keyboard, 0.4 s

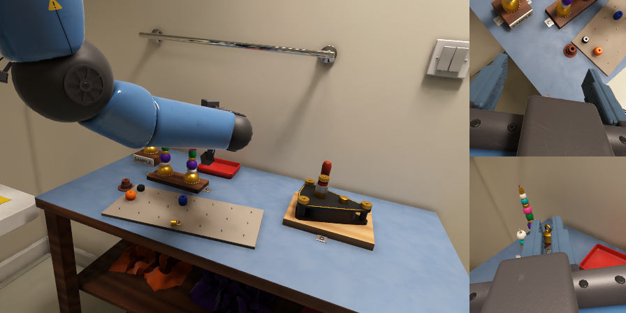R -86 179 763, -45 7 89, 89 0 45, 13. L -390 169 759, 60 77 23, 36 0 -93, 94. Camera 399, 3 36 93, 100 -10 0

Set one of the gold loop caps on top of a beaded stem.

R> f20 x13
